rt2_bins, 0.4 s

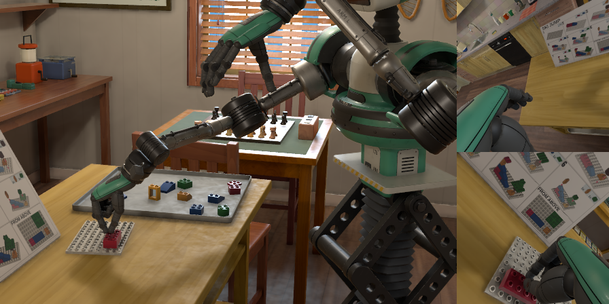R 656 -86 48, -1 -3 -100, 95 -33 0, 0, tips 15 41 124, 17 53 126, 7 44 73, -10 40 64, -22 39 58. L 460 291 440, 0 0 -100, -100 0 0, 96, tips 15 12 123, 21 -106 124, 4 -106 125, -13 -107 122, -28 -104 102. Base. Camera 806 1405 637, -27 -93 -26, -96 28 2

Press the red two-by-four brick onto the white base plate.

0 122 131 130 128 110 132 179 128 111 128 127 144 128 128 128 129 128 128 129 129 127 129 128 128 128 128 128 128 0 128 128 128 128 128 128 128 128 128 128 128 128 128 128 128 128 128 128
